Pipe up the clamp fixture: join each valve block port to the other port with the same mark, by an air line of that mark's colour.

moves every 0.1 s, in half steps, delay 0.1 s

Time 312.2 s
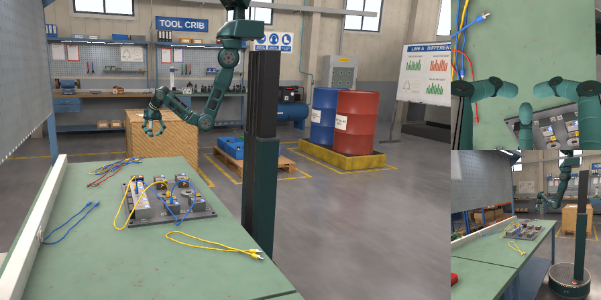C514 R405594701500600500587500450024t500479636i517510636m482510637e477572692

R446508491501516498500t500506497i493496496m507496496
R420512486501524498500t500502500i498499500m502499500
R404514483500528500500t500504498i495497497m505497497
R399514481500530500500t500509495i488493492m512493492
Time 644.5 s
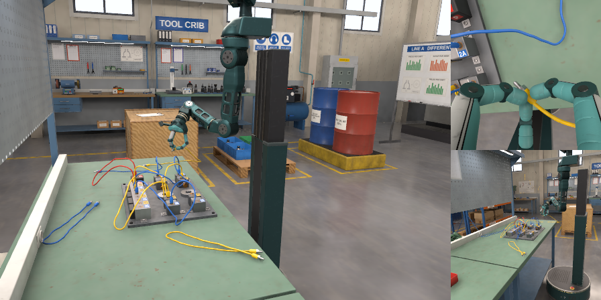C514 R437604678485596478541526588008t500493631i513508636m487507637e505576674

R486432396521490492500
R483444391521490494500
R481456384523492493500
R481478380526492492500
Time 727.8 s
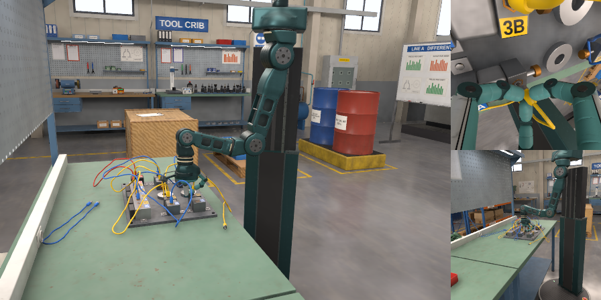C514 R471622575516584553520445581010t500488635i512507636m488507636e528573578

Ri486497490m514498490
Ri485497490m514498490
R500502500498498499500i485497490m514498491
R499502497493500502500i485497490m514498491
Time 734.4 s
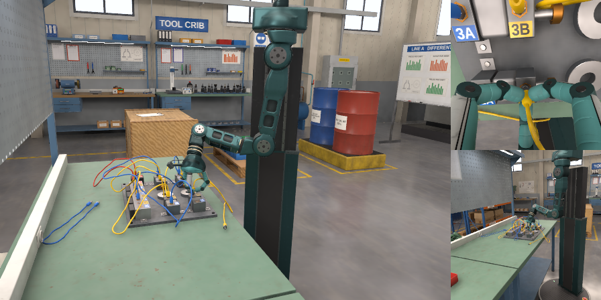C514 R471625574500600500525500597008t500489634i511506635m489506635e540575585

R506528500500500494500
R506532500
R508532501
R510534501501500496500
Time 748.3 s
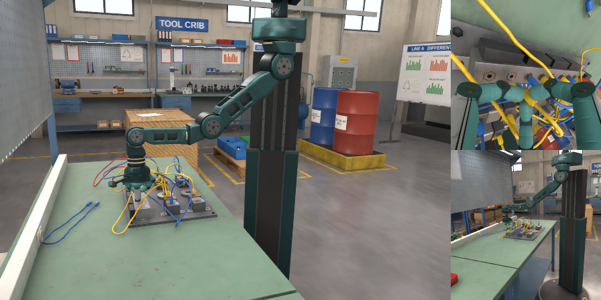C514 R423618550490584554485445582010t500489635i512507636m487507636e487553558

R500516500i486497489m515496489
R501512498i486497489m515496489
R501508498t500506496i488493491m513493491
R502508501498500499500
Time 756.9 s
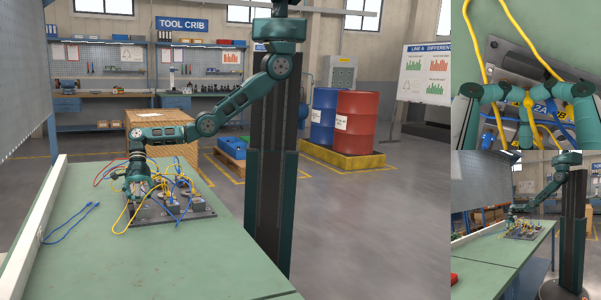C514 R423625548500600500482500598008t500491635i512507634m488507635e484554575

hold
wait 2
R500500500
hold
hold
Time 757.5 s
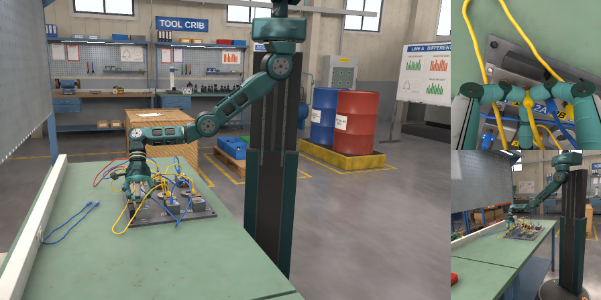C514 R423625548500600500482500598008t500491635i512507635m488507635e484554574

hold
Rt500516486m521488480
Rt500508494i489493492m511493492
Rt500499500i499500500m501500500
Ri501500500m499500500
Rt500498500i502501500m499501500
Rt500498500i502501500m498501500
Rt500497500i503502500m497502500
Rt500491501i506503501m494504501
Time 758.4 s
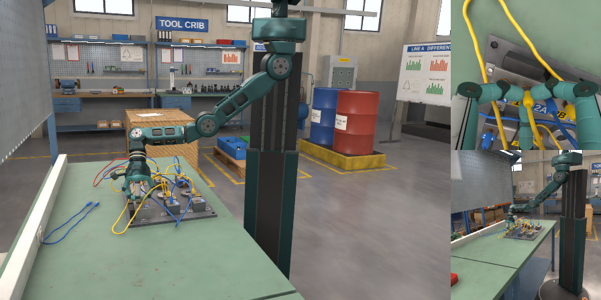C514 R423625548500600500482500598013t500488635i514508635m486508635e484554574

Ri504502501m495503501
Ri502501501m498501501
hold
R503482497
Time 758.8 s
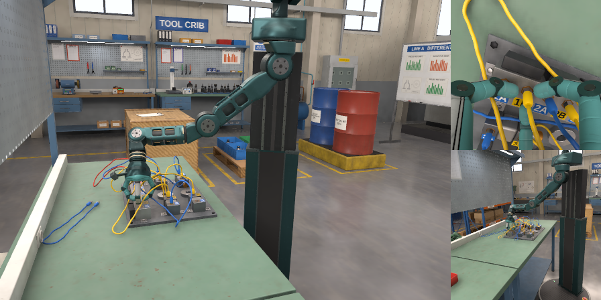C514 R423625548500600500482500598025t500480636i518510636m481511636e484554574

R508454494
R513426494500502500500
R513402494500504500500
R500392500499508502500
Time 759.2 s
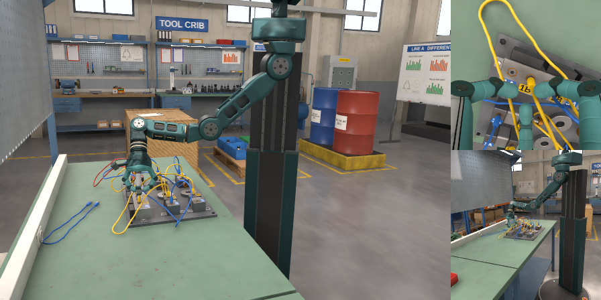C514 R425613547499600500483500598024t500480636i518510636m482510636e487557574

R482390511497512501500
R458402524497522503500
R438420536495534509500
R424440545492542512500
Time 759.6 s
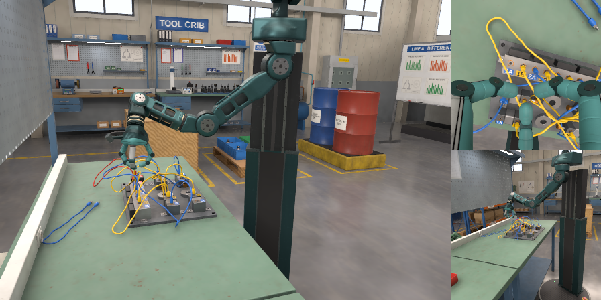C514 R419590550496600498496502600024t500480636i518510636m482510636e484554575

R422460550492546512500
R421480554491548514500
R421494554491548516500
R418508557493546515500
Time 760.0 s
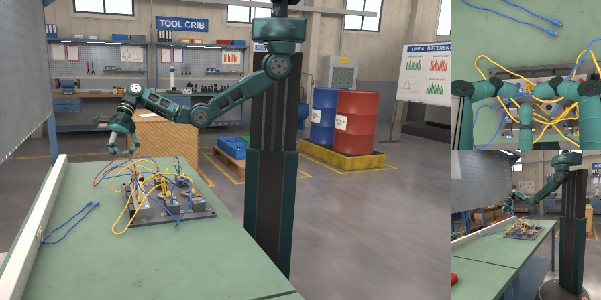C514 R401583561486599494530510595024t500480636i518510636m482510636e478547581

R413520560495540515500
R421524554496530513500
R439522543499518508500
R464514526
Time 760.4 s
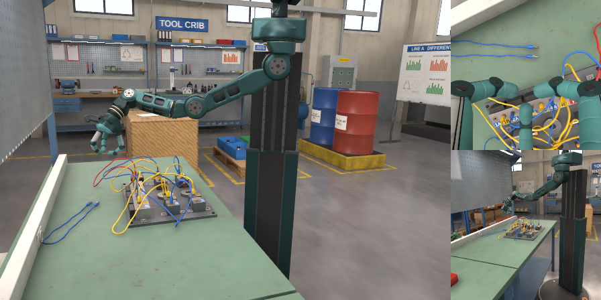C514 R383586573476597495553517583024t500480636i518510636m482510636e473539587

hold
R499502502499500502500
R503500499499500502500
hold
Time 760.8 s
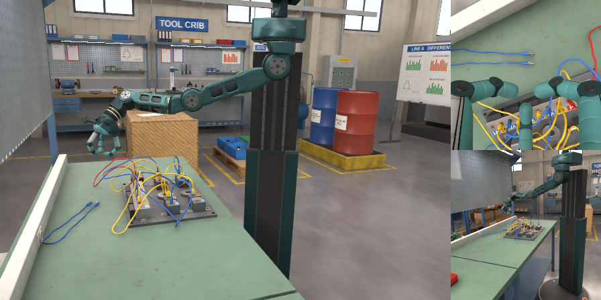C514 R380587575475597496554518582024t500480636i518510636m482510636e470532588

R501502498
hold
R501500498
R501500496 B500500499
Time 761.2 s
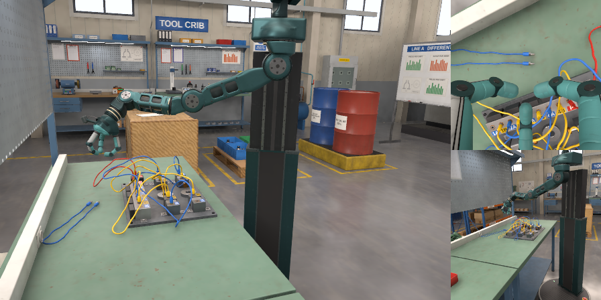C514 R380588575474597496554518582024t500480636i518510636m482510636e470533588

R501500498 B500500498
R501500498 B500500497
R501498498 B500500496
R502500494 B500500495
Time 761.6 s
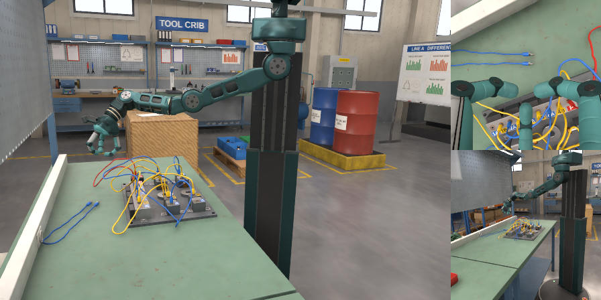C514 R380588575474597496554518582024t500480636i518510636m482510636e470533588

R501500492500498500500 B500500495
R501500490 B500500494
R502498488500498500500 B500500493
R502500486500498500500 B500500492
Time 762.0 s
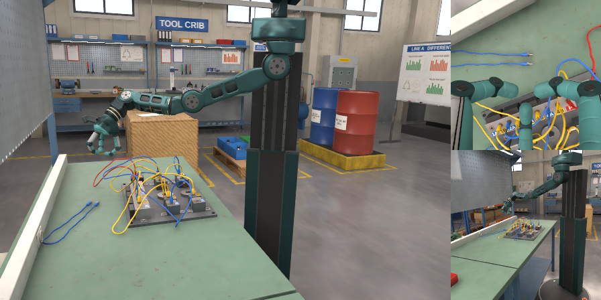C514 R380588576474597496555518582024t500480636i518510636m482510636e470534589

R503500484500496500500 B500500492
R504500482 B500500491
R503500478500496500500 B500500490
R503500478 B500500489
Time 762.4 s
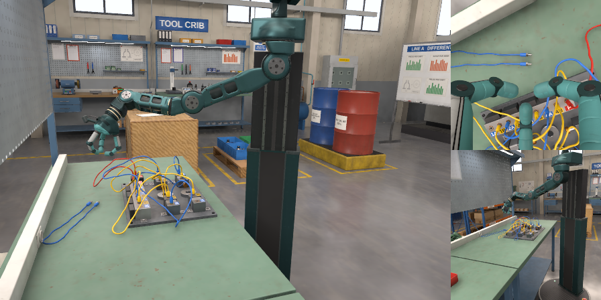C514 R380587577475597496555518581024t500480636i518510636m482510636e470535589

R503500478500496500500 B499500489
R504500474500496500500 B499500488
R505500472500496500500 B500500487
R505500472500496500500 B500500486
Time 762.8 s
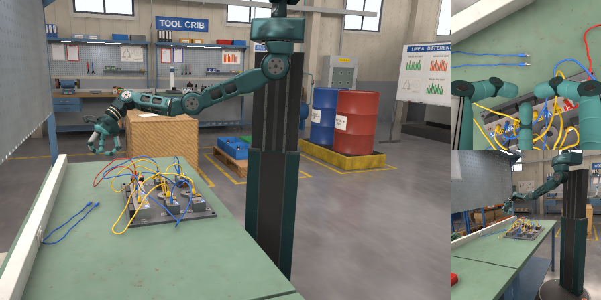C514 R380588578474597496556518581024t500480636i518510636m482510636e470536590

R504498470500494500500 B500500486
R505500466500494500500 B500500485
R505500466500494500500 B500500485
R505500466500494500500 B500500484
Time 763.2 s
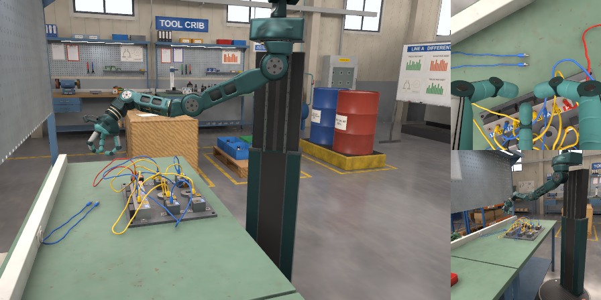C514 R380588579474597497556518581024t500480636i518510636m482510636e470537590

R506500462500494500500 B500500483
R504500461500494500500 B500500482
R505498460500494500500 B499500482
R506498458500492500500 B499500481
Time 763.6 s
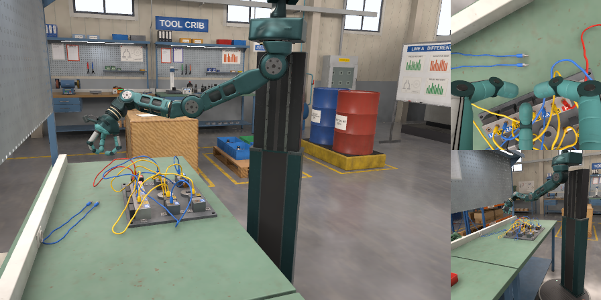C514 R379587580474597497557517581024t500480636i518510636m482510636e470539591

R507500458500492500500 B500500481
R506500456500492500500 B500500480
R506502451500492500500 B500500480
R506500451500492500500 B500500479
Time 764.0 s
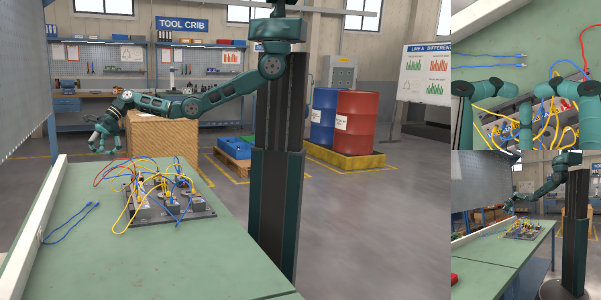C514 R379587581474597497557517581024t500480636i518510636m482510636e470540591

R507500452498492499500 B500500479
R507498452498492499500 B500500478
R508498450500492500500 B500500478
R507500447500492500500 B499500478
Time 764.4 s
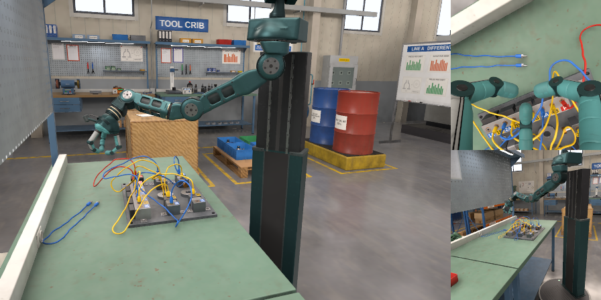C514 R379587581474597497557518580024t500480636i518510636m482510636e469542592

R507502446500492500500 B499500477
R507500446500492500500 B500500477
R507500447500490500500 B500500476
R506500443500490500500 B500500476
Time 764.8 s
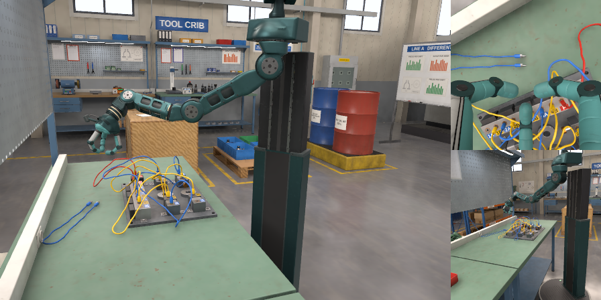C514 R379587581474597497557517580024t500480636i518510636m482510636e469544592

R508500444500490500500 B500500476
R508500444500490500500 B500500476
R507500441500490500500 B499500476
R507498441498492499500 B499500475
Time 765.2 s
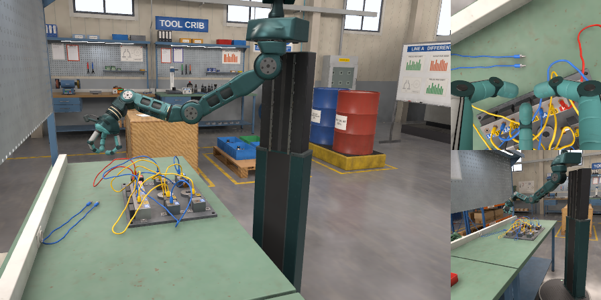C514 R379588582474597497557517580024t500480636i518510636m482510636e469545593

R509498442498492499500 B500500475
R509500442500490500500 B500500475
R507502439500490500500 B500500475
R507500439500490500500 B499500475
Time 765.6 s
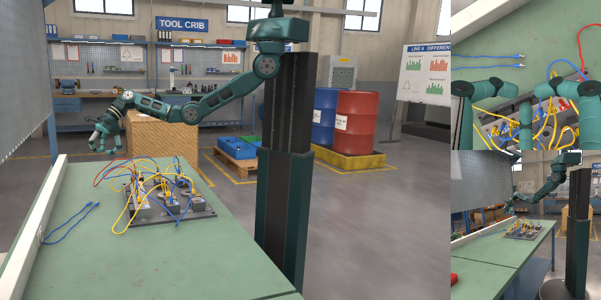C514 R379587582475597497558517580024t500480636i518510636m482510636e469547593

R507500441500490500500 B499500475
R509500442500490500500 B500500475
R509498440499490502500 B500500475
R507498439500490500500 B500500475
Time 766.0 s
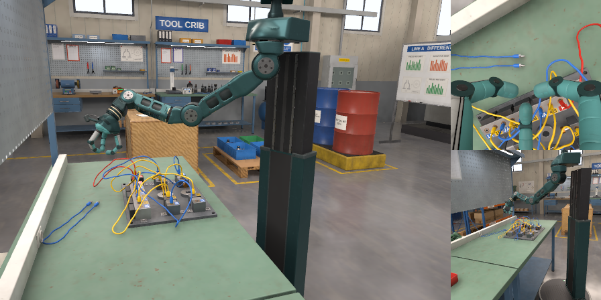C514 R379587583474597497558517580024t500480636i518510636m482510636e469548594

R507500439500490500500 B500500475
R507500439500490500500 B500500475
R507502439498490499500 B499500475
R507500441498490499500 B499500475
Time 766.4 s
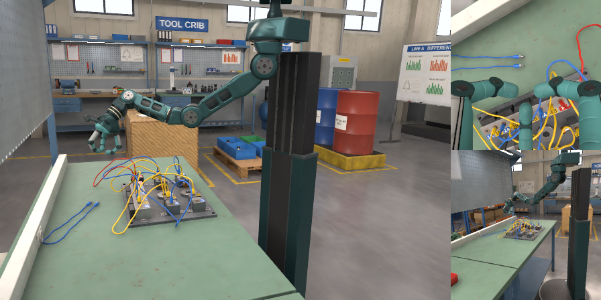C514 R379587582474597498558517580024t500480636i518510636m482510636e469549594

R509500442500490500500 B500500476
R507500439500490500500 B500500476
R505500439500490500500 B500500476
R507498441500490500500 B500500476
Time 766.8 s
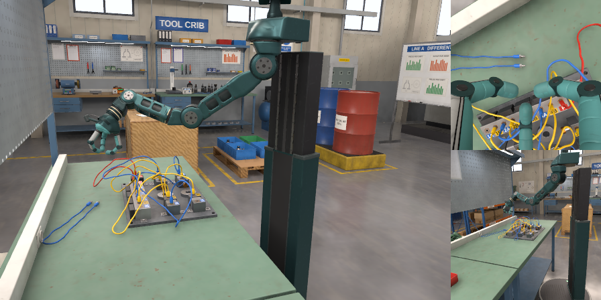C514 R379588582474597497558518580024t500480636i518510636m482510636e468550595

R508500444500490500500 B500500477
R508500444500490500500 B499500477
R508500444500490500500 B499500477
R507500446500490500500 B500500478
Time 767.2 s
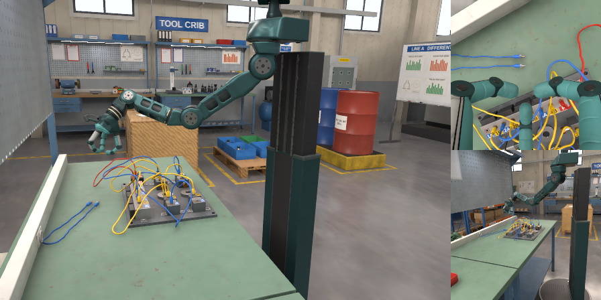C514 R379587582474597497557517580024t500480636i518510636m482510636e468551596

R507500446500492500500 B500500478
R506500445498492499500 B500500478
R505500447498492499500 B500500479
R506498449500492500500 B500500480
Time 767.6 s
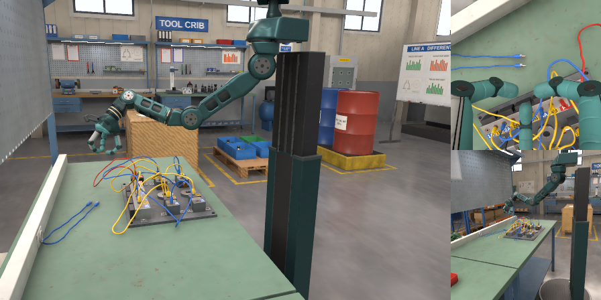C514 R379588582475597497558518580024t500480636i518510636m482510636e468552596

R507500447500490500500 B499500480
R508500450500490500500 B499500480
R507498452500492500500 B500500481
R505500453500494500500 B500500481
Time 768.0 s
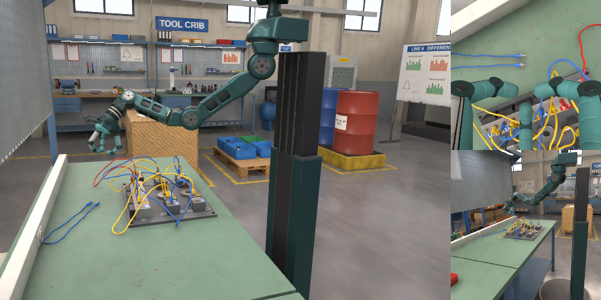C514 R379587581475597497557517580024t500480636i518510636m482510636e468552596

R505500453500492500500 B500500482
R505500453500492500500 B500500483
R506500458499492502500 B500500484
R506500458500492500500 B500500484
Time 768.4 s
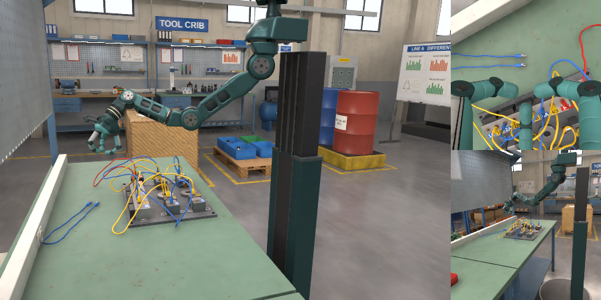C514 R379587580474597497557517580024t500480636i518510636m482510636e468552597

R507500460500494500500 B500500484
R506500462498494499500 B500500485
R506500464498494499500 B499500486
R504500463500494500500 B499500487
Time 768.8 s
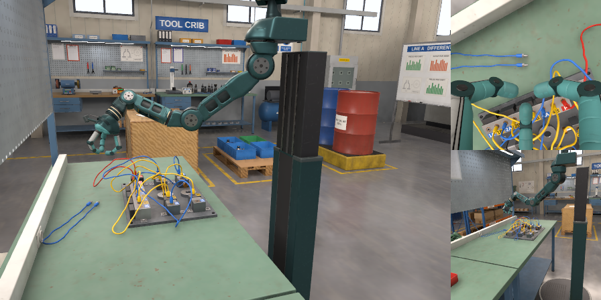C514 R379587580474597497557518581024t500480636i518510636m482510636e468553597

R505500466500494500500 B500500487
R504500468500494500500 B500500488
R504500470500496500500 B500500489
R503500472500496500500 B500500490
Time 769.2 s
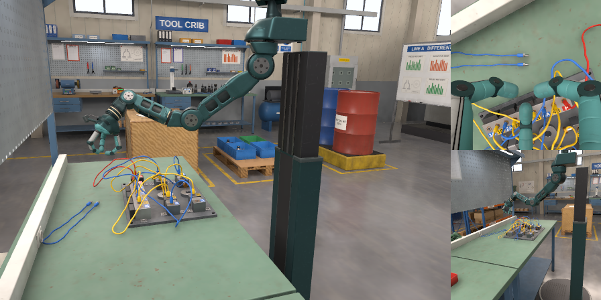C514 R380587579474597497556518581024t500480636i518510636m482510636e468553597

R502500473500496500500 B500500490
R504500474500496500500 B500500491
R503498478500496500500 B500500492
R503500478500496500500 B500500493
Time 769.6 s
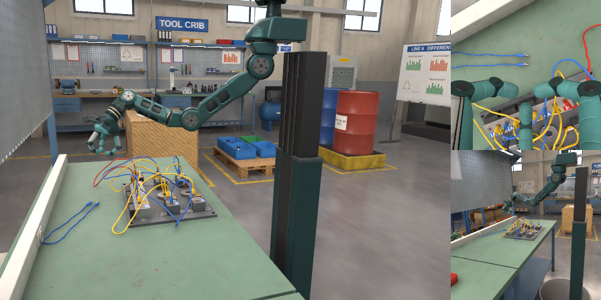C514 R380587578474597497556518581024t500480636i518510636m482510636e468553597

R502500480500496500500 B500500494
R504500482 B500500494
R502500486500498500500 B500500495
R502500486500498500500 B500500496
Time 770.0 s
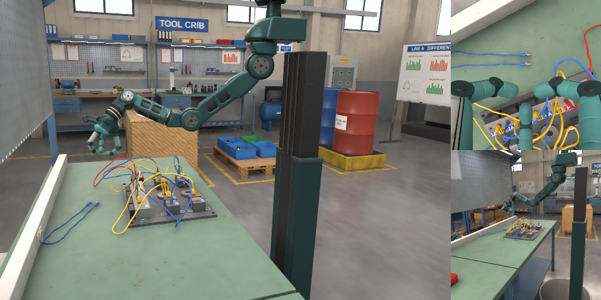C514 R380587578474597497556518581024t500480636i518510636m482510636e468553597

R502500488500498500500 B500500497
R501500490500498500500
R501500492 B500500499
R500500494500498500500
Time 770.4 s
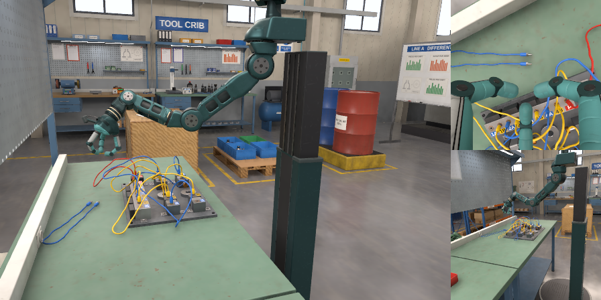C514 R380588576475597496555517582024t500480636i518510636m482510636e468553596

R501500496
R501500496
hold
hold
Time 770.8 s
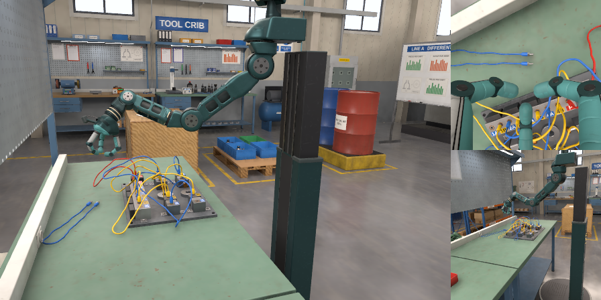C514 R380588576475597496555517582024t500480636i518510636m482510636e468553596

hold
R500502500
R500510500e500512500
R500524500e500526500
R500536500e500536500
R500546500e502540501
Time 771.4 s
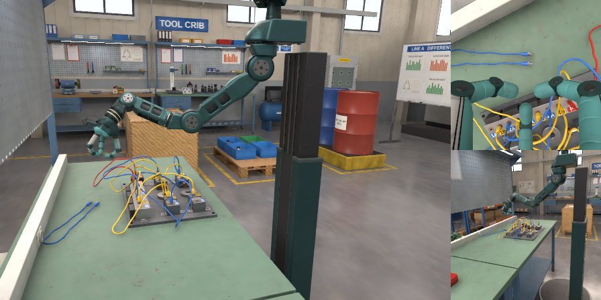C514 R380590575475597496555517582024t500480636i518510636m482510636e468556596

R500550500e502542501
R500546500e502542501
R500542500e500542500
R500540500e500542500
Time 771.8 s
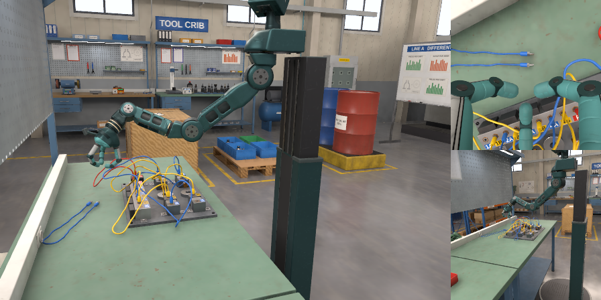C514 R380601575475597496555517582024t500480636i518510636m482510636e468565596

R500538500e500540500
R500538500e500540500
R500540500e500540500
R500542500e500540500
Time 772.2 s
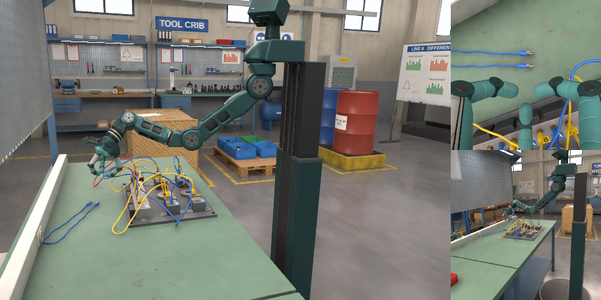C514 R380610575475597496555517582024t500480636i518510636m482510636e468574596

R500538500e500540500
R500538500e500542500
R500540500e500542500
R500538500e500540500
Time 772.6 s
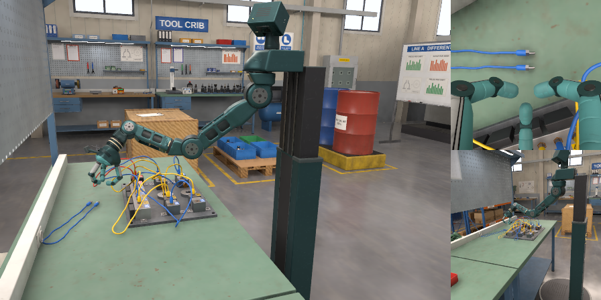C514 R380619575475597496555517582024t500480636i518510636m482510636e468583596

R500530500e498538499
R500514500e498524499
hold
hold
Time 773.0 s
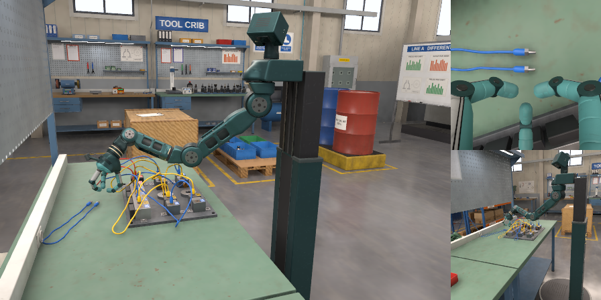C514 R380625575475597496555517582024t500480636i518510636m482510636e468591596

hold
hold
hold
R491518497499502497500t500498500i501501500m499501500
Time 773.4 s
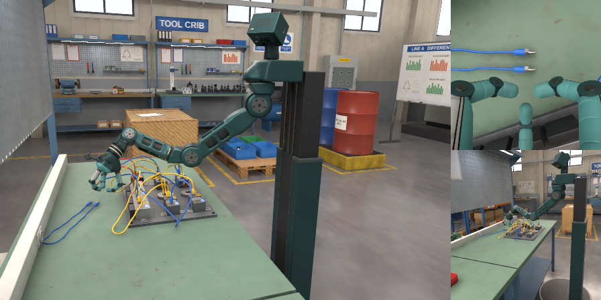C514 R380625575475597496555517582024t500480636i518510636m482510636e468591596

R480532496499506496500
R475536494499506496500
R473534493499506496500
R475534492497506495500
